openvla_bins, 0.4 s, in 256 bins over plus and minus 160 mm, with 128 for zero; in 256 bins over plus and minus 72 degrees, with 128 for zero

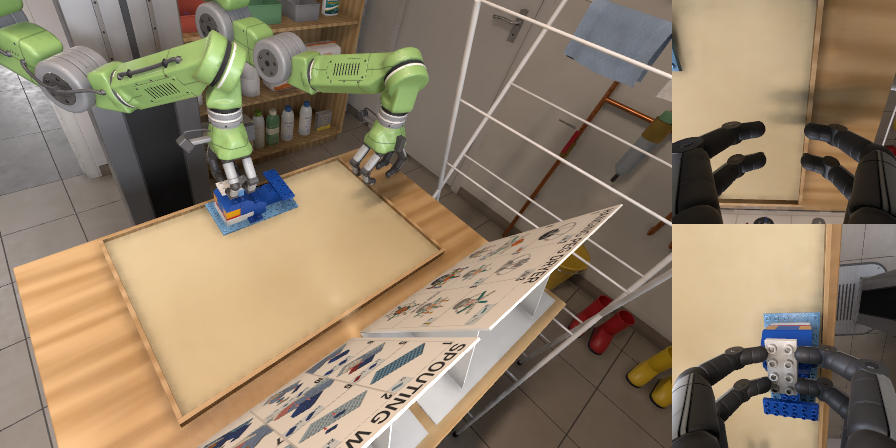R -217 -78 743, -11 73 68, -59 -60 55, 25, tips 19 -23 130, 18 18 128, -18 19 128, -18 -22 131. L 93 -114 852, -15 69 71, 78 -37 51, 37, tips 18 27 130, 18 -26 131, -18 -26 130, -18 26 130. Base. Camera 1448, 15 -68 -71

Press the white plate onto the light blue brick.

127 128 129 128 128 128 21 128 128 128 128 128 128 128 128 128 128 128 128 128 128 128 128 128 128 75 128 128 128 128 128 128 128 128 128 128 128 128 128 128 128
